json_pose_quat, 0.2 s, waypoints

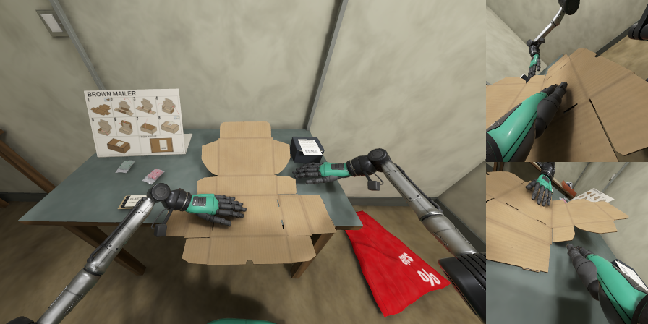R 581 -275 790, 6 16 -99, 34 93 17, 29, tips 56 104 74, 27 143 97, 5 153 102, -18 145 98, -40 123 84. L 431 112 765, 5 -22 -97, -15 96 -22, 30, tips 55 -104 75, 27 -143 97, 4 -154 101, -17 -144 98, -39 -121 87. Base. Camera 144 4 1298, 75 4 -66, 4 -100 -1
{"right": {"position": [0.581, -0.275, 0.790], "rotation": [0.014, 0.173, 0.981, 0.083], "gripper": 0.029, "thumb": [0.056, 0.104, 0.074], "index": [0.027, 0.143, 0.097], "middle": [0.005, 0.153, 0.102], "ring": [-0.018, 0.145, 0.098], "little": [-0.040, 0.123, 0.084]}, "left": {"position": [0.431, 0.112, 0.765], "rotation": [0.018, -0.077, 0.991, -0.112], "gripper": 0.030, "thumb": [0.055, -0.104, 0.075], "index": [0.027, -0.143, 0.097], "middle": [0.004, -0.154, 0.101], "ring": [-0.017, -0.144, 0.098], "little": [-0.039, -0.121, 0.087]}, "base": [0.000, 0.000, 0.000]}

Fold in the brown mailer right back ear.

{"right": {"position": [0.562, -0.254, 0.788], "rotation": [0.013, 0.173, 0.981, 0.083], "gripper": 0.030, "little": [-0.040, 0.123, 0.085]}, "left": {"position": [0.427, 0.116, 0.751], "rotation": [0.006, -0.075, 0.995, -0.071], "gripper": 0.015, "index": [0.028, -0.140, 0.100], "middle": [0.004, -0.132, 0.120], "ring": [-0.015, -0.141, 0.102], "little": [-0.040, -0.121, 0.087]}}
